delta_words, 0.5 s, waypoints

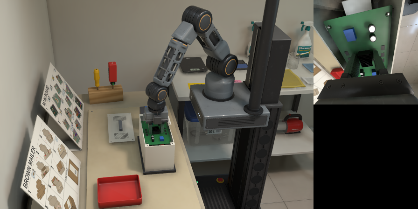R 14 968 1375, 0 100 0, 99 0 14, 38. Base. Camera 1920, 1 52 85, 100 -2 0

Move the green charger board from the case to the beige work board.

R up 6 close 38 B500500500
